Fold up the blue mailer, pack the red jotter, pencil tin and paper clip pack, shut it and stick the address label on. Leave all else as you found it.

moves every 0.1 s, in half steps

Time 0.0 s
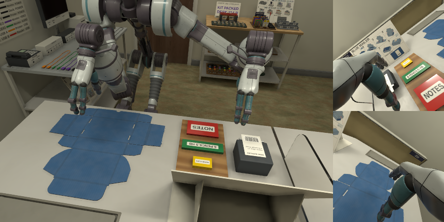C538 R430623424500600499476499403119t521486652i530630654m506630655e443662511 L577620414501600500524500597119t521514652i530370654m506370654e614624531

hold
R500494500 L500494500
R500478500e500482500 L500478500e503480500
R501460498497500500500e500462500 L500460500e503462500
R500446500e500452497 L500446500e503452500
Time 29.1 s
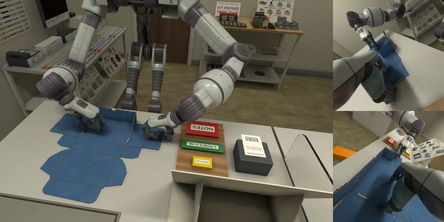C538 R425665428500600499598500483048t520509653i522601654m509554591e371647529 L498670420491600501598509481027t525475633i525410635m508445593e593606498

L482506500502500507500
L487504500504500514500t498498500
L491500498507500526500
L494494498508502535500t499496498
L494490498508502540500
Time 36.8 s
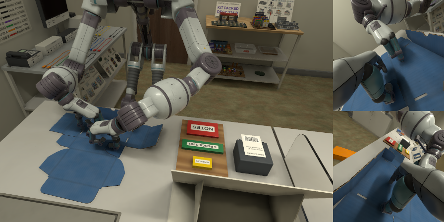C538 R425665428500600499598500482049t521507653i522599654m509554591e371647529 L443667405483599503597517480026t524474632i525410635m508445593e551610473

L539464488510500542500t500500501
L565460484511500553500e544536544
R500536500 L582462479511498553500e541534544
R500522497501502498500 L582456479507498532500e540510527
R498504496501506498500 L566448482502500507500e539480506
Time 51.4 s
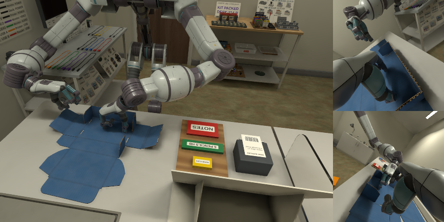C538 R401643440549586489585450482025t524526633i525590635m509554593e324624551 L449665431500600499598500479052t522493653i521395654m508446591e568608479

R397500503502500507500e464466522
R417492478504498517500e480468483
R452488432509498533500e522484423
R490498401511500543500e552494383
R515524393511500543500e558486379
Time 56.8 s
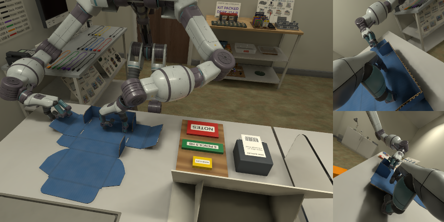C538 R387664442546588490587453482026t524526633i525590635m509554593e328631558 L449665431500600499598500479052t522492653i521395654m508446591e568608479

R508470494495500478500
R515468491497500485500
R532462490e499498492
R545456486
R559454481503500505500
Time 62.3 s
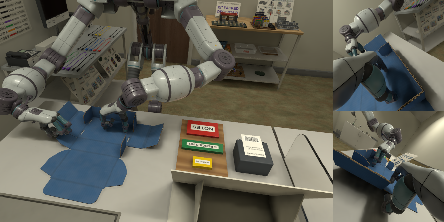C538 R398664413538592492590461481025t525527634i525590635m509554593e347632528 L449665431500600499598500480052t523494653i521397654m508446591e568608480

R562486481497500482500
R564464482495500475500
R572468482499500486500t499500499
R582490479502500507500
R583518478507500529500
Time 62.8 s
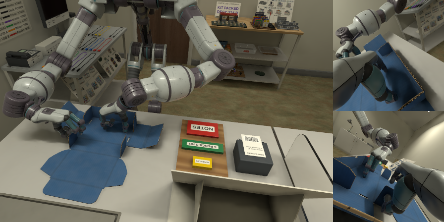C538 R417658409546588490586453482026t524526633i525590635m509554593e356635524 L449665431500600499598500480052t523494653i521397654m508446591e568608480

R573542480510500544500e513472456
R552548484509500546500
R532546490507500539500t500501500
R514530493505500522500
R501508496502500504500
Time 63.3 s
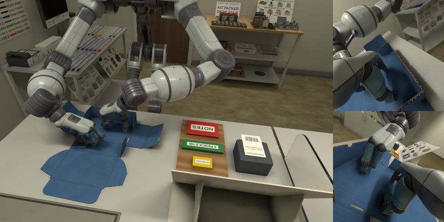C538 R428668407514599497597486480025t524527633i525590635m509554593e359629514 L449665431500600499598500480052t523494653i521397654m508446591e568608479

R477482499495500481500t500500501
R455462504493500468500
R435466503497500487500
R430482500504500517500
R434496489509500536500
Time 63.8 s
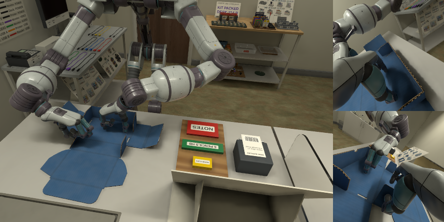C538 R417660408520598495596479480025t524527633i525590635m509554593e353628518 L449665431500600499598500480052t523494653i521397654m508446591e568608480

R443510484511500540500
R463516485508500528500
R484514492
hold
hold
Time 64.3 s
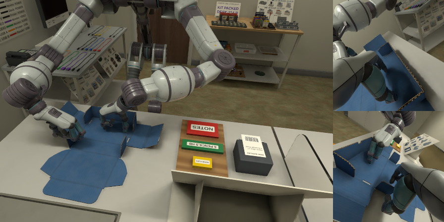C538 R408661407500600500598499479025t524527633i525590635m509554593e350621513 L449665431500600499598500480052t523494653i521397654m508446591e568608479

hold
hold
R500502490502498501500t500502500i500498500
R502500488502496501500t500505500i500495500
hold
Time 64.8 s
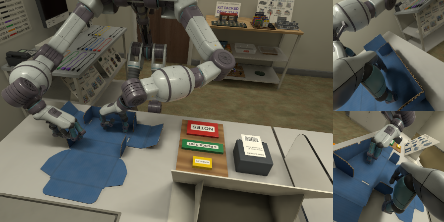C538 R408660406500600500598500481021t524529633i525587635m509554593e351621512 L449665431500600499598500480052t523494653i521397654m508446591e568608480

R499506494t500504500i501495500
Ri501495500
Ri501495500
Rt500502500i500495500
Rt500503500i500495500
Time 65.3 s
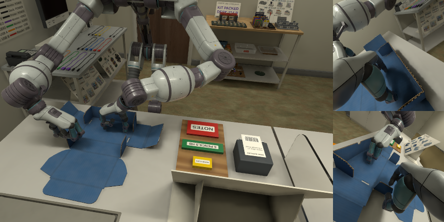C538 R408660406500600500598500481013t524533634i526580635m509554593e351620512 L449665431500600499598500480052t523494653i521397654m508446591e568608480

Rt500503500i500495500
Rt500504500i501495500
R498508496i501495500
Rt500504499i501495500
Ri500495500
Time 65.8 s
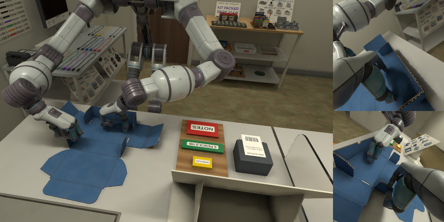C538 R408660406500600500598500481004t524538633i527572635m509554593e351621512 L449665431500600499598500480052t523494653i521397654m508446591e568608479

Rt500504500i500495500
Rt500504500i500495500
Rt500504500i501495500
Rt500505500
Rt500505500i500498500
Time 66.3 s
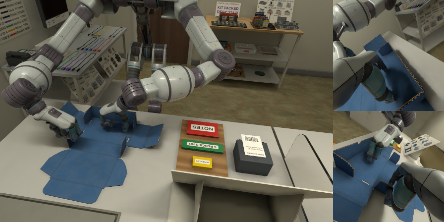C538 R408660406500600500598500481000t524544633i528566636m509554593e351621512 L449665431500600499598500480052t523494653i521397654m508446591e568608480

Rt500501500
Rt500502498i500497498m500500499
Rt501505497i502493496m500500496
Rt501509495i502490494
Rm500500496
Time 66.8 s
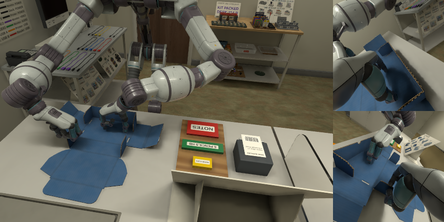C538 R408660406500600500598500481000t524545633i528564635m509554589e351621512 L449665431500600499598500480052t523494653i521397654m508446591e568608480

Rt501510496i501490495m500500496
R498504496500500500500m500500496
R501494514490500502500i502490494m500500496
R505482535481500505500m500500496
R508482553475500505500
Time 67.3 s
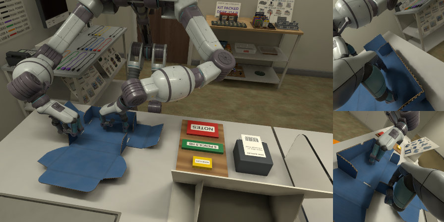C538 R409657410498599490598500481000t524546633i528564636m509554583e347622517 L449665431500600500598500480052t523494653i521397654m508446591e568608479

R509490559473500504500m500500496
R510502563473498504500
R510516563473498504500
R510530560473500504500m500501498
R510542554475500505500
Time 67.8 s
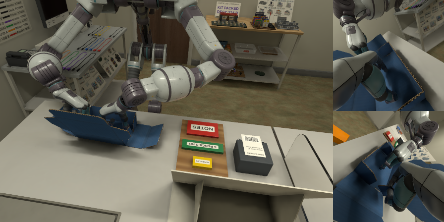C538 R412658425494593465598500481000t523546632i528565636m509555579e336629538 L449665431500600499598500479052t523494653i521397654m508446591e568608479

R508546538481500505500
R503546521487500503500
R499534507493500502500
R497524500
hold
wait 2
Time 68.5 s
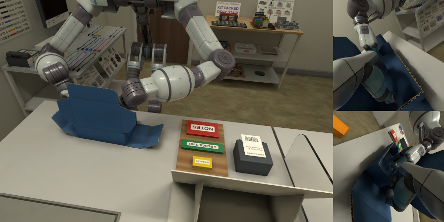C538 R413663430492589456598500481000t522546632i528565635m509555579e334633549 L449665431500600499598500480052t523494653i521397654m508446591e568608479

R498516496
R498512496500500500500 L504538498
R498508496 L504518498
R498504496 L504492498
L505454497500498500500e514474493
L508414496500496500500t499500500i500499500m500500502e519458487
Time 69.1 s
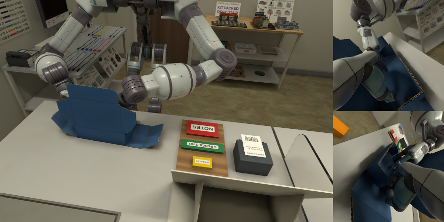C538 R412663429492589456598500481000t523546632i528565635m509555579e334633549 L450659431500600499598500481050t522490654i521395655m508446591e570606479

L518402500i500499500e523456491
R500504500t504508497i502489493 L524410502m500500501e525460495
L527424499e524464496
L523444498
L514468499
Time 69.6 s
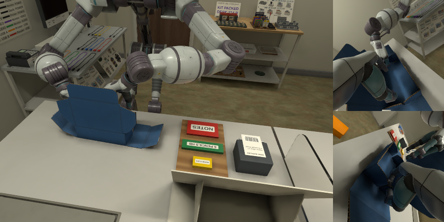C538 R412662429492589456598499481000t525546632i532564636m509555579e334633549 L456638431500600499598500481051t521491654i521394655m508446593e576596477

L506488499
hold
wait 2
Li501498500m500500501
Lt500505501i502493501m500499514
Lt500514500i505485501m498485539
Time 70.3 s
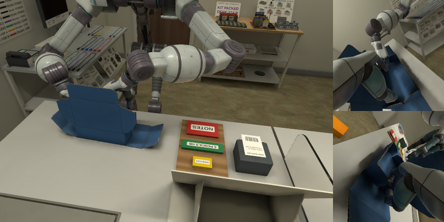C538 R412662429492589456598499481000t525546632i532564636m509555579e334633549 L456637431500600500598500481056t521494654i522389655m508446601e577595477

Lt500519499i507484500m497449556
Rt503509497i498489492 Lt500517498i507485498m498434546
Lm500446521
Lm501472502
Ri501490494 Lm500485499
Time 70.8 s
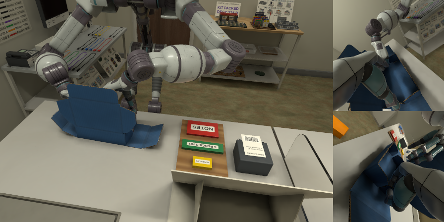C538 R413663430492589456598500481000t524546632i528564635m509555579e334633549 L456637431500600500598500481119t521513652i530371654m506377654e577595477

Lt500501500
Lt500495501i500501500m500502500
L522496495500498503500t500492501i500504501m500510500
L552488491501496508500t500488501i500507501m500513500
L577482485501496511500t500488501i500509501m500511501
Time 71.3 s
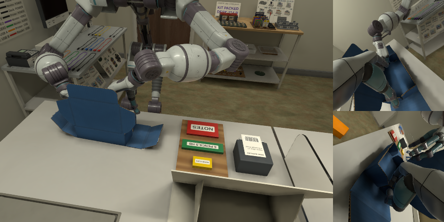C538 R412663429492589456598500481000t524546632i528564635m509555579e334633549 L463636430497600500598503483105t521505653i530377655m506382654e581595480

L585480485503496513500i500510500m500511500
L589482483505490512500i500510500m500511500e566484549
L589488483510482513500t500499498i500510500m500511500e568482553
L581498484514470514500t500496499i500510500m500511500e564488558
L570512488520456514500t500492500i500510500m500505500e559492561
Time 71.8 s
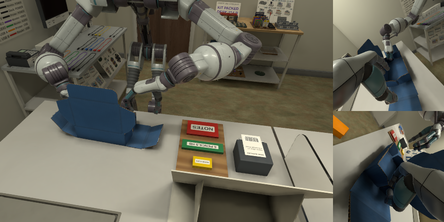C538 R412663429492589456598500481000t524546632i528564635m509555579e334633549 L485632426483598506599516502079t521495653i530393655m506399655e598591494

L559520489523450513500t500490500i500510500m500505500e554492560
L549524491524448512500t500489500i500509500m500504500
L542526493522448511500t500490500i500504500
L539526493522448511500t500500499m500501500
L541526495522448511500t500491499i500508499m500505499
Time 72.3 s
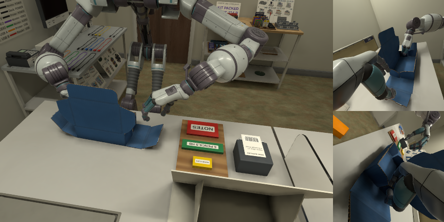C538 R412663429492589456598500481000t524546632i528564635m509555579e334633549 L497638424468593516583520552061t521484653i530402655m506403654e611589508

L541526495522448511500t499500500i500502500m500501500
L541526497522448511500t500498500i500502500
L541526497522448511500t500501500i500497500
L539526496522448511500t500499500m500499500e529470537
L539528496522448511500e526468532
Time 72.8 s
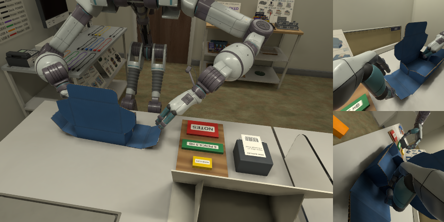C538 R412663429492589456598500481000t524546632i528564635m509555579e334633549 L507644423451586516547510588056t521481653i530404655m506404654e620583519

L538526498522450511500
L534522500521454509500
L524516499513468506500
L511508499506484502500
hold
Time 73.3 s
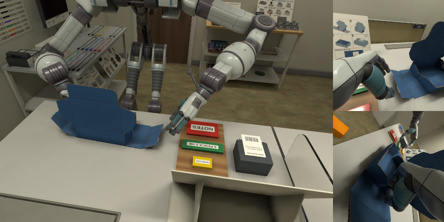C538 R412663429492589456598500481000t524546632i528564635m509555579e334633549 L513648422442581511519500598056t521480653i530404655m506404654e623578525

hold
hold
R498504499 L493530499
R498502499 L488560498500500497500
L484576500
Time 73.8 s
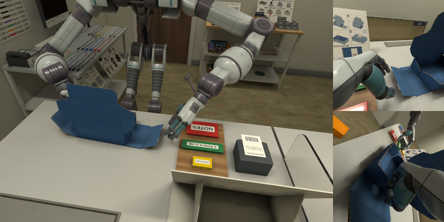C538 R412663429492590456598500481000t524546632i528564635m509555579e334633549 L511656422443581511519500598056t521480653i530404655m506404654e622582524

R500500497 L480566499498502499500
L459540505495510503500
L443508510489518507500
R500500500 L448492509485526509500
L461488507481530508500
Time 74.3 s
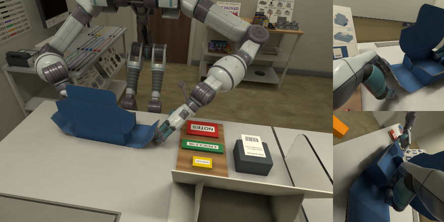C538 R412662429492589456598500481000t525546633i528564635m509555579e334633549 L500662424441580513534510594056t521480653i530404654m506404654e617590520

L470486501480530509500e484536500
L472484503478534508500e477568515
L473484504475538508500e470578514
L471480504471542507500
L467476502468546507500
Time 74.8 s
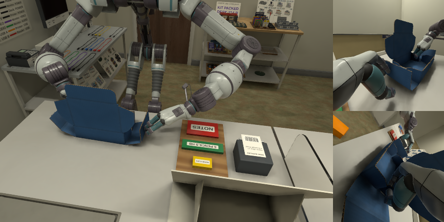C538 R412662429492589456598500481000t525545633i528564635m509555579e334633549 L493656425440579514561533572055t521480653i529406654m506404654e611604522

L466472503465548505500i501497501
L465470502465548502500
L462468502466548500500i501496501
L457468506466548498500e457518454
L448468509465546492500i500497500
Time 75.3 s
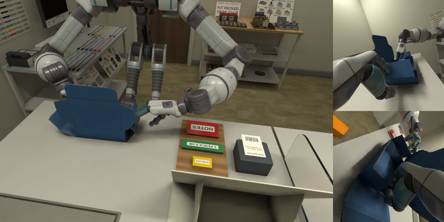C538 R412662429491589456598500481000t525545633i528564635m509555579e334633549 L483648426445583512582551525056t521480653i530404655m506404654e600615514

L437472510466544485500
L430488512473538483500
L430510512483528483500
L441534511490516487500
L459548505496506492500i500501499e473512483
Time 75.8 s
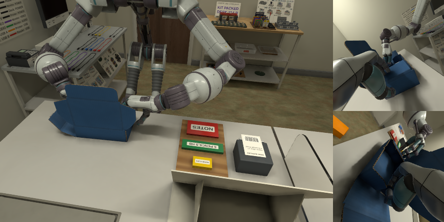C538 R412662429492589456598500481000t525545633i528564635m509555579e334632549 L467651429459591508591542494056t521480653i530402655m506405654e588616501

L476544504498500496500i500502500m500498501
L490526502
hold
L500502500
hold
hold
